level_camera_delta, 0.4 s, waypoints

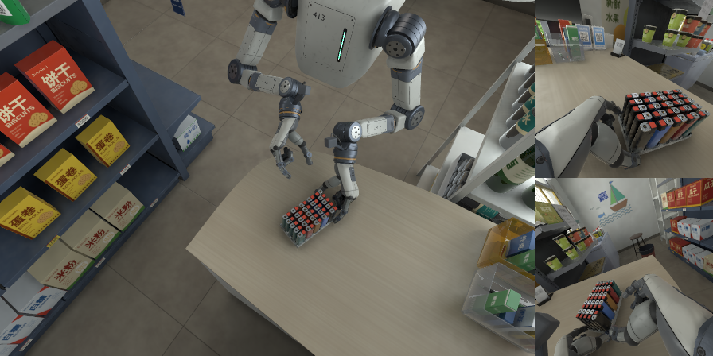R 69 731 421, 49 50 -71, -83 2 -56, 37, tips 15 11 124, 15 82 125, 7 44 74, -10 40 66, -22 39 59. L 151 818 337, -56 72 -42, -60 0 80, 52, tips 15 -2 125, 15 -91 126, 6 -45 62, -10 -43 56, -22 -42 51. Camera 833, -2 88 47, 100 2 0

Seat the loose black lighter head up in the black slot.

R470473533500499500501t500500500m500500499r500500500l500500500 L500500500500500500485t500485501i501516500m500501501r500500500l501501501
